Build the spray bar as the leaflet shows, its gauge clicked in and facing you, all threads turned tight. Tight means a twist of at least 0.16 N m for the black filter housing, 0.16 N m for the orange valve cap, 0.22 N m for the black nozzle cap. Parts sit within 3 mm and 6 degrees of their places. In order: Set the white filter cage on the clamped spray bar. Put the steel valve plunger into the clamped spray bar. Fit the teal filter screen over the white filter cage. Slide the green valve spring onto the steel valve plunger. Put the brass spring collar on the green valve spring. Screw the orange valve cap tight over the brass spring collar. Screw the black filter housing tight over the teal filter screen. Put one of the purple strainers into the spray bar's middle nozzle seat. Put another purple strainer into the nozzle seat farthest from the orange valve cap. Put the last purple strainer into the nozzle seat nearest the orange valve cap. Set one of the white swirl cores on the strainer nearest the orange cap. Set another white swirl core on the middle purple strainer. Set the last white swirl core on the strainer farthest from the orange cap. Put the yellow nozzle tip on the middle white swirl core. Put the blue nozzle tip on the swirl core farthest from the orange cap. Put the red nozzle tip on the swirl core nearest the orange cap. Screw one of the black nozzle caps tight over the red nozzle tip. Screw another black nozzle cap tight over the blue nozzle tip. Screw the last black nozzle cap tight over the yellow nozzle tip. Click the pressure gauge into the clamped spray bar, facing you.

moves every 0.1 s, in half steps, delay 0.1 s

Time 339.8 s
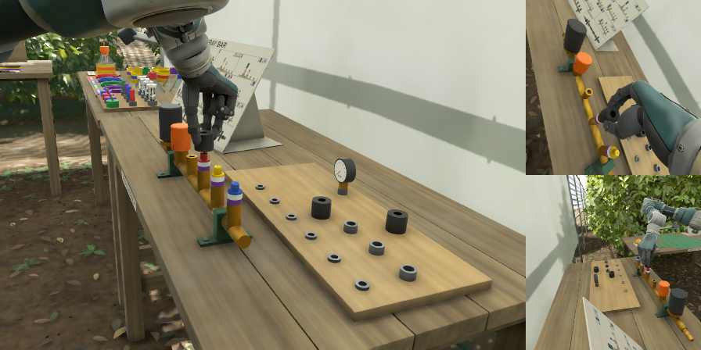C521 R474555448500600501540500592027t515525624i524566625m506567625r490543556l478542551e477493344

R498510499
R498512499
R497512501
R497512501
R497510501
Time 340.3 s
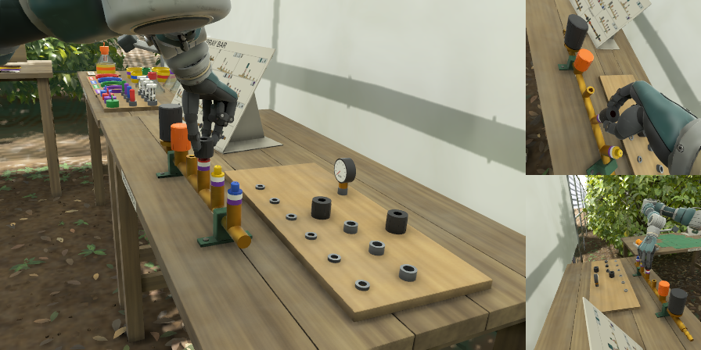C521 R474558448500600501540500592027t515525624i524566625m506567625r490543556l478542551e478494344

R497510501
R497510501
R496510500
R496510500
R497510501
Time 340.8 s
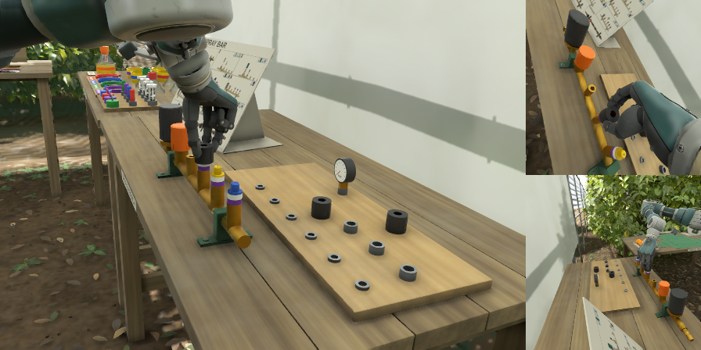C521 R474561448500600501540500592027t515525624i524566625m506567625r490543556l478542551e478496345

R497510501
R497510501
R497510501
R497512501
R497512501
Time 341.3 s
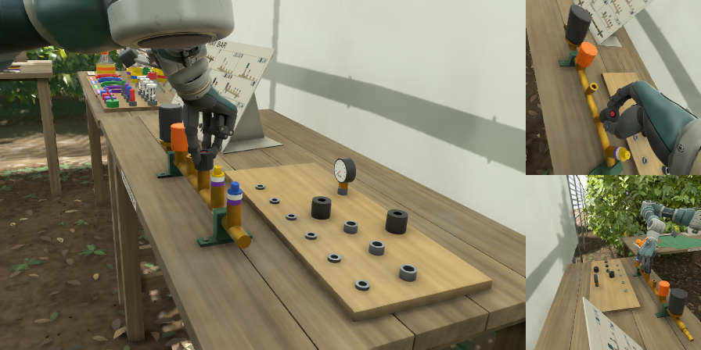C521 R474564448500600501540500592027t515525624i524566625m506567625r490542556l478542551e479497345

R497510501
R497506501
R497500501
hold
hold
R497500501
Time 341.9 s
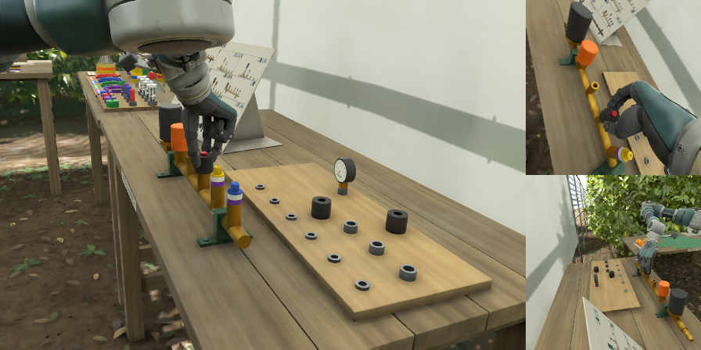C521 R474565448500600501540500592026t515524624i524565625m506566625r490543556l478542551e479498345

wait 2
R497500501498538499500e509508516
R499500502498578499500
R499500502499602497500
R500500500499610497500
R500500500499616497500e520488618
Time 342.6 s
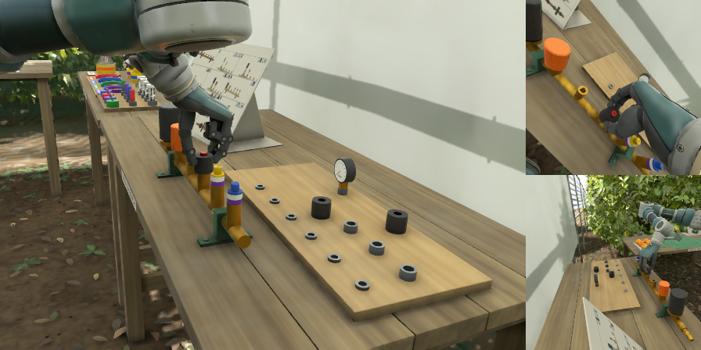C521 R474565448499600500587500550026t515524624i524565625m506566625r490543556l478542551e483498360

R500500500499620497500
R498498499499620497500e503486618
R498498499498618499500e487458610
R499498497498618499500e482464594
R498498499498618499500t503513497i499495499r500501500
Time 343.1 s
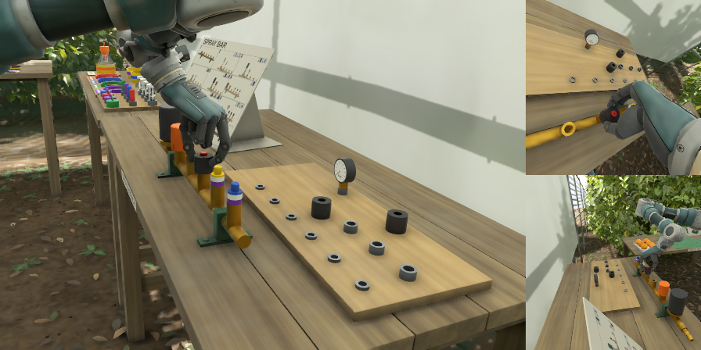C521 R474566448500600501586501450026t514524624i524565625m506566625r490543556l478542551e482492388

R498498499498618499500
R498498499498618499500e498520533
R498498499500618500500
R496498500500618500500
R496498500500618500500
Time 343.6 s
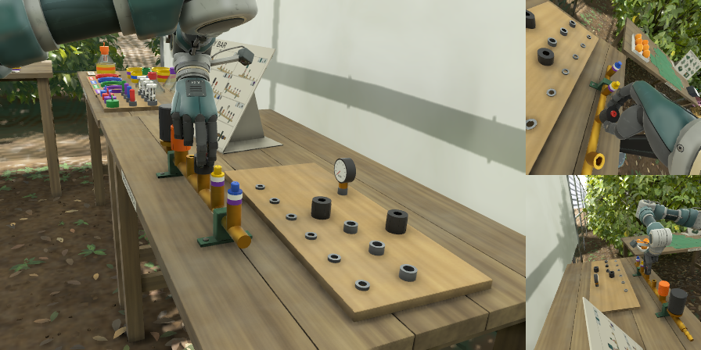C521 R474566447500600500500500400027t515524624i524566626m506567625r490543556l478542551e482498396

R497498501500618500500
R497498501501618498500e510512461
R496498500501618498500
R495500502501618498500
R497500503502618501500
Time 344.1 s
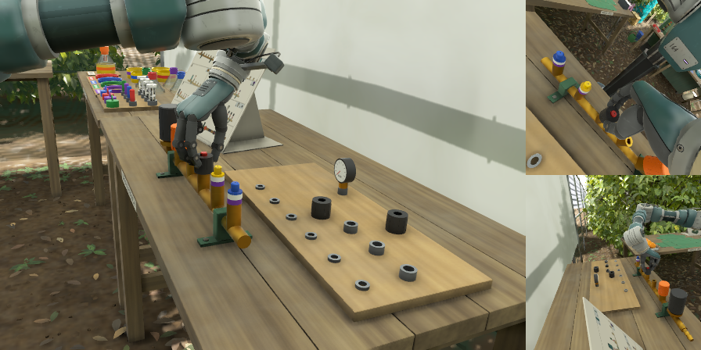C521 R474566447501600500413500450027t515525624i524566626m506567625r490543556l478542551e485501385

R497500503502618501500e503502407
R497500503500618500500
R497500503501618498500
R497500503501618498500
R497500503501616498500e475472407
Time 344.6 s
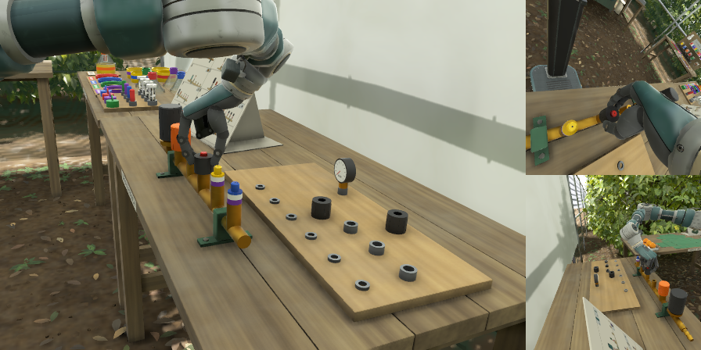C521 R474566447500600500420500560026t516525624i524566626m506566625r490543556l478542551e484500360

R497500503500614500500
R497500503502588501500
R497500503502546501500
hold
R497500503
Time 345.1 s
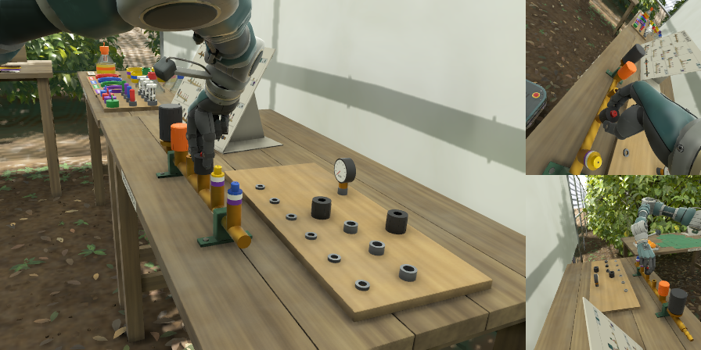C521 R474566448500600500459500591027t515524624i524566626m506566625r490543556l478542551e479492350

hold
Rt501507499i500497499m500498499
Rt500501500i500501500m500501500
R497500501500498500500t500499500
R497500501500496500500t500499500i500502500m500502500
R497500501500474500500t500498500i500502500m500502500
R497500501500436500500t500498500i500503500m500503500
R497500501500404500500t500495500i500508500m500506500r500498503l501498502
